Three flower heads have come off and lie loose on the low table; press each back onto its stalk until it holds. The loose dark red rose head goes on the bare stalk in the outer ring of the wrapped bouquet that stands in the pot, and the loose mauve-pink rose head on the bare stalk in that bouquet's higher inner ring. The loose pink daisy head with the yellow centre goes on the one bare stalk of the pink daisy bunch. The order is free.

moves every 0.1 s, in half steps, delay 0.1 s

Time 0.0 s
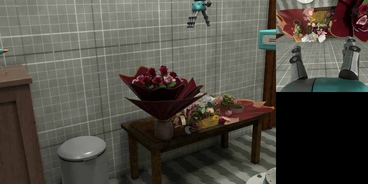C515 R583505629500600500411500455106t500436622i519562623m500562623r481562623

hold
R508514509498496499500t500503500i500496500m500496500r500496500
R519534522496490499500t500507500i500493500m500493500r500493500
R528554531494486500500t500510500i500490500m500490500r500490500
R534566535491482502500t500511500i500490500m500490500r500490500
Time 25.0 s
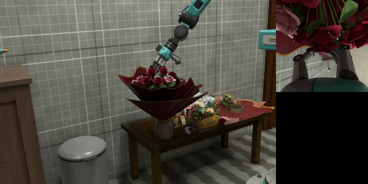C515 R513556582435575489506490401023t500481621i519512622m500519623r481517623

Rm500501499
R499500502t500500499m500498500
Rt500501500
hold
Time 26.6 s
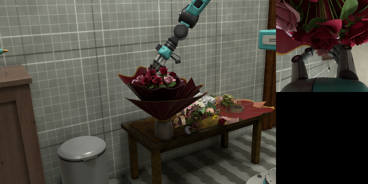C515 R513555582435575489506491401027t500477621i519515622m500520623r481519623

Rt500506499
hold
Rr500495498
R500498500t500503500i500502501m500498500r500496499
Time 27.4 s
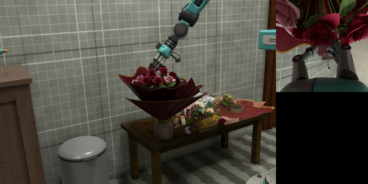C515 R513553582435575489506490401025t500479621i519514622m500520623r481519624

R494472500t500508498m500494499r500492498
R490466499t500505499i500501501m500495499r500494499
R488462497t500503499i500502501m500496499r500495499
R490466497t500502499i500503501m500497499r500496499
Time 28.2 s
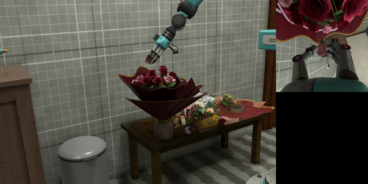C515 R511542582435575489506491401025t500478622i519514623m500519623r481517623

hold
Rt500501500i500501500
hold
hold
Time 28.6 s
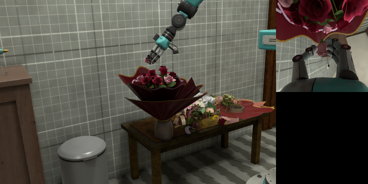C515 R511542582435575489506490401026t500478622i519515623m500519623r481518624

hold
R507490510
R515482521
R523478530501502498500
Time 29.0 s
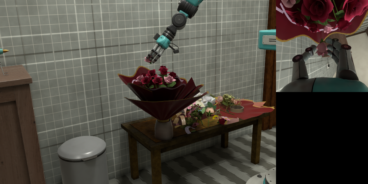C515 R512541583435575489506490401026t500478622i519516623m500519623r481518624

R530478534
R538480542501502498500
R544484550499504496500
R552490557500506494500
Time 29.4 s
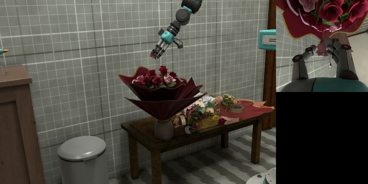C515 R519537592436576490504491401026t500478622i519516623m500519623r481518624

R559494561500506494500
R570500568498508493500
R579508573498510491500
R586516575498512491500
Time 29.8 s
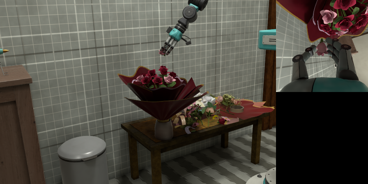C515 R533536606440579493498490401026t500478622i519516623m500519623r481518624

R593522575496514491500
R601532575497514489500
R605540574498516487500
R611548570496518486500
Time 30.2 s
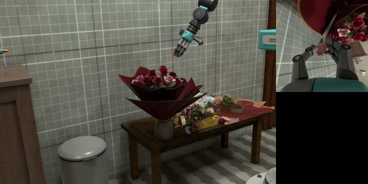C515 R555542623446584498486489402026t500477622i519516623m500519623r481518624

R613554564493518488500
R614560558493516488500
R614566552491516487500
R611572547491518487500
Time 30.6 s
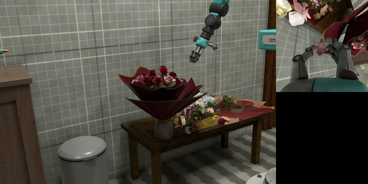C515 R580555638454589500472486405027t500477622i519516623m500519623r481518624

R606578537491518489500
R602586530491516489500
R593588523492514491500
R587594517492514491500
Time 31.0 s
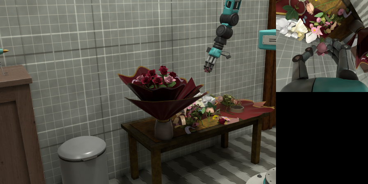C515 R603573646461592499459482411027t500477622i519516623m500519623r481518624

R578598512494512492500
R569602506493510494500
R561604499493510494500
R550602494495508494500
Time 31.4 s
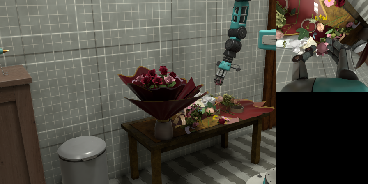C515 R620595648466594497450479416027t500477622i519516623m500519623r481518624

R543604490495508496500
R536600485
R528596481499504498500
R521590479499504498500
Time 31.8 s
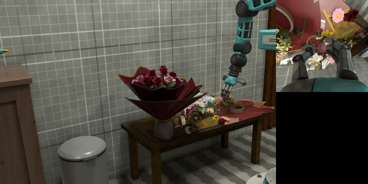C515 R629618645468595495446478419027t500477622i519516623m500519623r481518624

R517582478
R513574477
R508560481
R505542489
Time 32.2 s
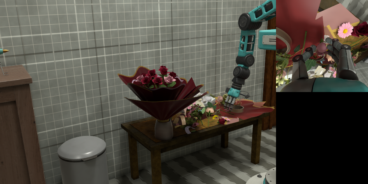C515 R632635641469595495445478420027t500477622i519516623m500519623r481518624

R501526496
R500516500
R500512500
hold
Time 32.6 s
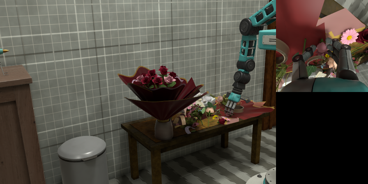C515 R633641640469595495445478420027t500477622i519516623m500519623r481518624

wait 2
Rt500501500m500499500
Rm500499500r500499500
Rt500499500m500501500r500501500
Ri500501500
Rt500499500i500502500m500502500r500502500
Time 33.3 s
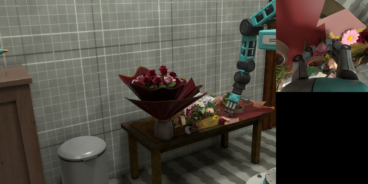C515 R633641640469595495445478420027t500477622i519516623m500519623r481518624

Rt500498500
Rt500496500i500504500m500503500r500504500
Rt500493500i500509500m500506500r500509500
Rt500491500i500512500m500509500r500513499
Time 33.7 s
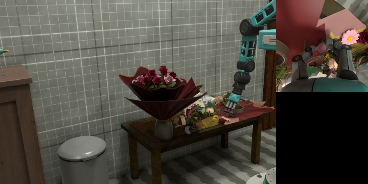C515 R633641640469595495445478420031t500475622i519518623m500521623r481521624

Ri500512500m500509500r500510499
Rt500496499i500508500r500505499
hold
hold
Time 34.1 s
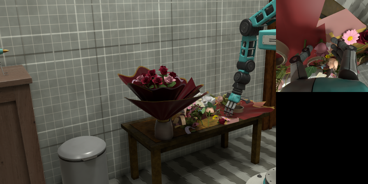C515 R633641640469595495445478420047t500468622i519530623m500530623r481532623

hold
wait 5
R497500503491496489500t500497500i500503500m500503500r500503500
R494498505481490478500t500495500i500505500m500505500r500504500
R492496506478488475500
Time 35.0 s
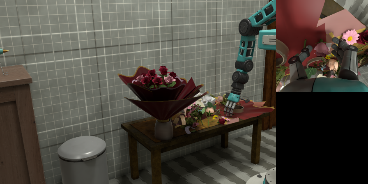C515 R632641640474596490445477420050t500467621i519532623m500532623r481532623

R492496506479488473500i500503500
R493496504481488474500
R493496504482490476500
R497498503488494484500
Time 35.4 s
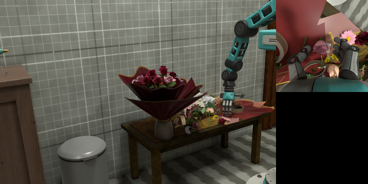C515 R631640641495596474448475418058t500463621i519536623m500536623r481535623

hold
hold
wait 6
Rt500504500i500497500m500497500r500497500
Rt500507500i500493500m500494500r500493500
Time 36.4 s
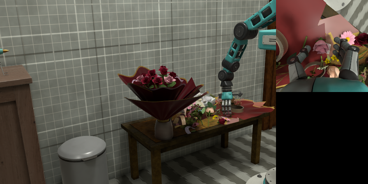C515 R631640641500596471448475418058t500463621i519536623m500536623r481535623

Rt500510500i500490500m500490500r500490500
Rt500512500i500488500m500488500r500488500
Rt500506500i500496500m500495500r500496500
Rt500504500i500498500r500498500
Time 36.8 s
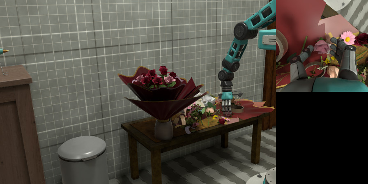C515 R631640641500596471448475418039t500472622i519526623m500526623r481525623

Rt500508498i500496499m500496499r500496499
Rt500506499i500497499m500496499r500497499
Ri500497499
Rt500504499i500498500m500495499r500497500
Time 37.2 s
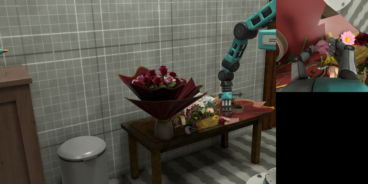C515 R631640641500596471448475418036t500475621i519523623m500526623r481523623

Rt500506499i500498500m500494499
Rt500507499i500498500r500496500
Ri500498500
Rt500508499i500497500m500493499r500495499
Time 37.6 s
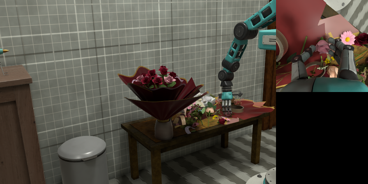C515 R631640641500596471448475418034t500476621i519521623m500525623r481523623

R500496500t500508498m500492499
R497484503t500508498i500497499r500495499
R492462514t500509498i500496499m500492499r500495499
R488440521r500495499
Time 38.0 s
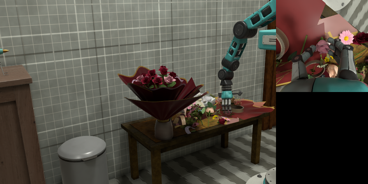C515 R630638642500596471448475418032t500477621i519520623m500524623r481521623

R483426524500498500500m500492498
R477418522501498502500t500510497r500495499
R474412519501498502500i500496499m500491498
R468406518501496502500
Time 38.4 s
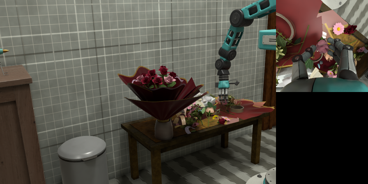C515 R626621647499596472449475418030t500478621i519519622m500523623r481520623

R460400515503496503500
R453396511505494506500t500510497i500496499
R446398505505494506500r500496499
R435396500504492507500t500510497i500496499m500492498
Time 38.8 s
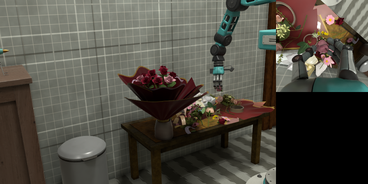C515 R617598650497597475453477415029t500479621i519519622m500523623r481519623

R429398494504492507500i500495499r500496499
R422400488505490510500
R414406481507490510500
R409412478507490512500
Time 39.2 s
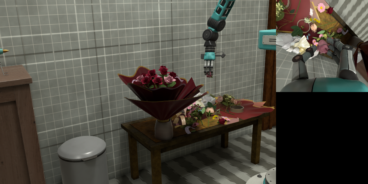C515 R600576647492597479461478411027t500480621i519518622m500522623r481518622

R400414471506486514500
R396420463506486514500
R391426458506486514500
R389432453506486514500
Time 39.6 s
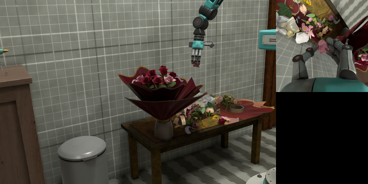C515 R578557640484597483472479406026t500480621i519518622m500521623r481517622

R390438449506486514500
R388444442504486516500
R393452440504488516500
R397460439502488515500t500507498r500498500
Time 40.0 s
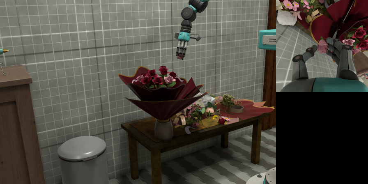C515 R553544628475596485484480403025t500481621i519518622m500521623r481517622

R403466439502488513500
R410474438501488511500t500506499
R416480438501490511500m500494499r500499500
R425488443501492511500
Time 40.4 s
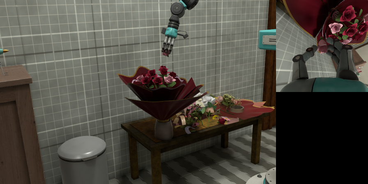C515 R532537614468593483495481402025t500481621i519517622m500521623r481517623

R434496447500492508500t500505499i500497499m500495499
R444502455500494506500t500504499i500498500m500496500
R450508456501496504500t500502499i500499500m500497499r500501500
R457512462501496504500t500501500m500498500
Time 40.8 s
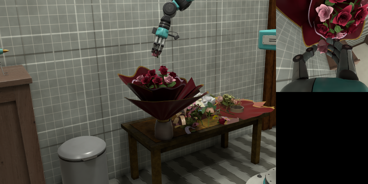C515 R518536602463591482501481402025t500481621i519517622m500521623r481517623

R465514471i500499500
R472516475499498502500t500501500
R478518481i500499500
R485514487499500502500i500500499
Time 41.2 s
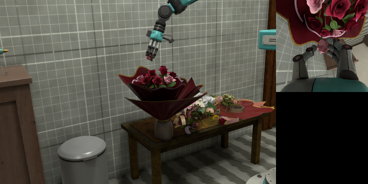C515 R511539596462591481503481402026t500479622i519518623m500521623r481518623

Rt500501500
Ri500501500
R500500500i500500501
Rt500503499
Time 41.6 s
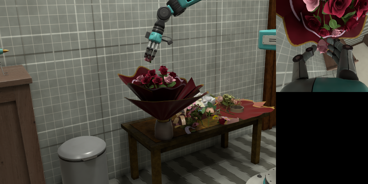C515 R509541595462590481503481402027t500479622i519518622m500521624r481518623

Ri500499500m500497499r500499500
hold
Rt500502499
hold
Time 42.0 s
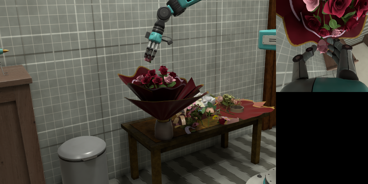C515 R509541595462590481503481402027t500479622i519518623m500521623r481517623

hold
R503506482499502504500t500503499
R504514464496502505500t500505499i500499500m500496499
R504516457496502507500t500506499r500499500
R506518458496502507500i500498500m500495499
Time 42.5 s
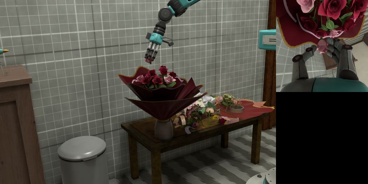C515 R510542591460589480503480402027t500479622i519518623m500521623r481517623

R505518462t500505499
R504518472499500502500t500504499m500496499
R503512484t500503500i500499500
R501504496t500502500m500497500
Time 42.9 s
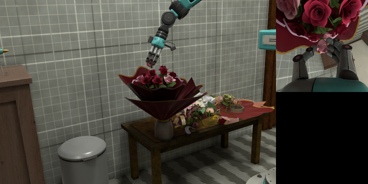C515 R511546583456587479503478402026t500480622i519518623m500521623r481517623

Ri500501500r500500499
Rt500501499r500501500
Rm500498499
R500500500
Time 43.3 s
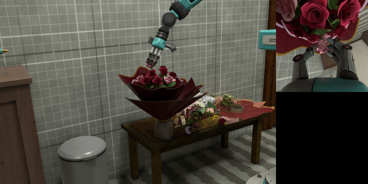C515 R511547582456587479503478402027t500479622i519519623m500521624r481517622

hold
Rt500503499i500499499m500496499r500499500
Rt500506499i500497499m500495499r500498500
Rt500507498r500497499
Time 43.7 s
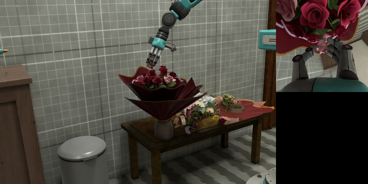C515 R511547582456587479503478402028t500479622i519519623m500521623r481518623

R501506502m500494499
R501514502
R503518503t500505499m500495499r500499500
R503518503
